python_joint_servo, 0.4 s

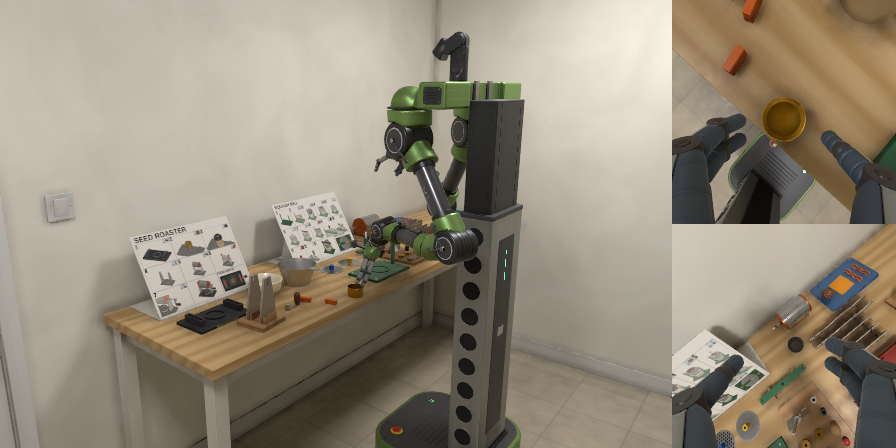R joints 30 25 122 46 -99 111, 601 -418 1175, 57 -22 -79, -54 -82 -17, 89, tips 0 -54 146, 12 52 147, -12 52 147. L joints -17 -43 137 10 -50 133, 296 184 870, 29 24 -93, 60 -80 -2, 82, tips 0 50 146, 12 -49 146, -12 -49 146. Torso joints 654. Base. Camera -866 1718 1560, 62 -74 -24, -77 -64 0
right.servo_j([0.530, 0.436, 2.134, 0.803, -1.720, 1.929])
right.gripper.move(0.089)
right.move_thumb(0.000, -0.054, 0.146)
right.move_index(0.012, 0.052, 0.147)
right.move_middle(-0.012, 0.052, 0.147)
left.servo_j([-0.304, -0.758, 2.383, 0.172, -0.878, 2.318])
left.gripper.move(0.082)
left.move_thumb(0.000, 0.050, 0.146)
left.move_index(0.012, -0.049, 0.146)
left.move_middle(-0.012, -0.049, 0.146)
torso.move(0.654)
base.move(0.000, 0.000, 0.000)

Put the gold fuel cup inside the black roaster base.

right.gripper.move(0.090)
right.move_index(0.012, 0.053, 0.147)
right.move_middle(-0.012, 0.053, 0.147)
left.servo_j([-0.195, -0.718, 2.252, 0.282, -0.813, 2.155])
left.gripper.move(0.072)
left.move_thumb(0.000, 0.046, 0.146)
left.move_index(0.012, -0.046, 0.146)
left.move_middle(-0.012, -0.046, 0.146)
